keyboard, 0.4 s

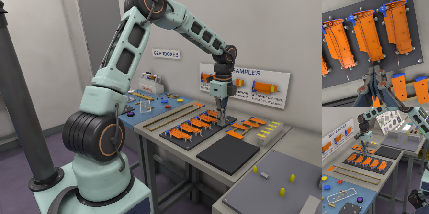R 227 399 768, 0 100 0, 76 0 65, 0. Base. Camera 423, -3 38 92, 100 7 0

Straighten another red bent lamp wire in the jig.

> a2 w2
